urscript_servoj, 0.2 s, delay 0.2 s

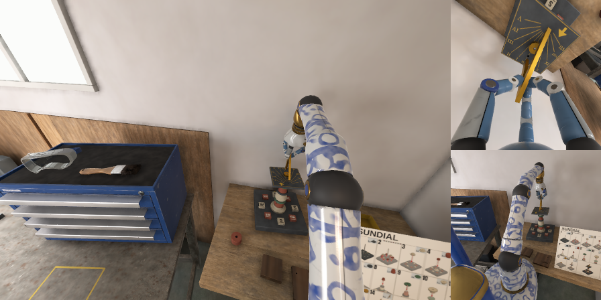R joints -5 37 -8 45 7 82 -97, 676 27 368, 27 4 -96, -12 99 1, 1, tips 0 -12 145, 4 5 145, -5 5 144. Torso joints 575. Base. Camera 28 172 771, 82 19 -53, 23 -97 0
servoj([-0.0916, 0.6527, -0.1366, 0.7868, 0.1234, 1.4350, -1.6964])
rq_move(253)
set_thumb([0.000, -0.012, 0.145])
set_index([0.004, 0.005, 0.145])
set_middle([-0.005, 0.005, 0.144])
set_torso([0.575])
set_base([0.000, 0.000, 0.0000])

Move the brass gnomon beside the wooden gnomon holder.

servoj([-0.0865, 0.6693, -0.1345, 0.7210, 0.1236, 1.4844, -1.6929])
rq_move(175)
set_thumb([0.000, 0.020, 0.120])
set_index([-0.032, -0.018, 0.102])
set_middle([0.029, -0.017, 0.105])
set_base([0.000, 0.000, 0.0005])
